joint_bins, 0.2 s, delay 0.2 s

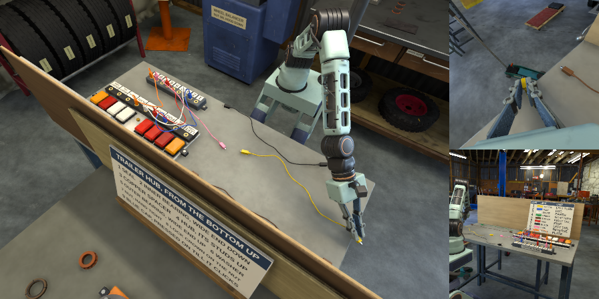R joints -28 37 9 92 60 16 99, 574 477 50, 36 62 -69, 87 -50 0, 11. Torso joints 249. Base. Camera 1034 275 836, -50 -31 -81, -56 83 3

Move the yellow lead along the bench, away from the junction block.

142 130 136 132 134 128 112 0 128 128 128 128
